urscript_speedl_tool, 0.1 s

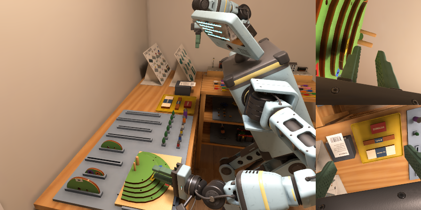R 230 240 1247, 0 100 0, -23 0 -97, 110. L -15 542 538, -85 8 51, -9 -100 -1, 25. Base. Camera 635, -1 46 89, 100 2 0

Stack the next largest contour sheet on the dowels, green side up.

speedl(in_tool([0.000, 0.000, 0.000, 0.00, 0.00, 0.00]), a=5) # right
rq_move(0) # right
speedl(in_tool([0.033, 0.083, -0.006, 0.22, 0.36, -0.56]), a=5) # left
rq_move(172) # left
set_base([0.000, 0.000, 0.00])
